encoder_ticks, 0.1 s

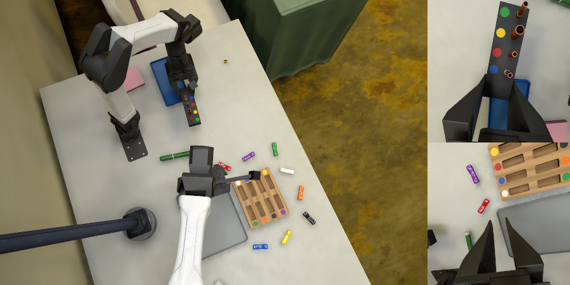R joints 64 11 97 61 100 -112, 290 13 116, 23 9 -97, -7 -99 -11, 23. L joints -28 5 118 69 74 54, 283 327 66, -4 -33 -94, -99 12 0, 40. Camera 198 -125 1061, 10 26 -96, 93 -38 0
2774,2173,3156,2740,3180,773,23,1729,2104,3392,2828,2892,2660,40

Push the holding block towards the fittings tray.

2773,2170,3159,2740,3180,772,23,1624,2145,3348,2854,2900,2574,30
